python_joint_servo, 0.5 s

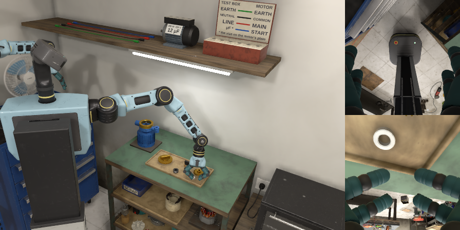R joints -65 111 -52 71 -160 -42 20, 14 -669 35, -29 13 -95, -42 -91 1, 25, tips 19 -21 109, 19 20 109, -19 21 109, -19 -21 109. L joints 144 8 -131 79 -31 81 -44, 472 41 416, 0 0 -100, 0 -100 0, 112, tips 19 66 131, 19 -66 131, -19 -66 131, -19 66 131. Torso joints 813. Base. Camera -1115 -223 1038, 86 -23 -46, -24 -97 4
right.servo_j([-1.138, 1.941, -0.904, 1.245, -2.794, -0.730, 0.354])
right.gripper.move(0.025)
right.move_thumb(0.019, -0.021, 0.109)
right.move_index(0.019, 0.020, 0.109)
right.move_middle(-0.019, 0.021, 0.109)
right.move_ring(-0.019, -0.021, 0.109)
left.servo_j([2.509, 0.134, -2.294, 1.386, -0.547, 1.409, -0.774])
left.gripper.move(0.112)
left.move_thumb(0.019, 0.066, 0.131)
left.move_index(0.019, -0.066, 0.131)
left.move_middle(-0.019, -0.066, 0.131)
left.move_ring(-0.019, 0.066, 0.131)
torso.move(0.813)
base.move(0.000, 0.000, 0.000)

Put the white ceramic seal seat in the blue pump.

right.servo_j([-1.037, 1.839, -1.007, 1.057, -2.723, -1.030, 0.896])
left.servo_j([2.511, 0.134, -2.293, 1.388, -0.547, 1.409, -0.773])
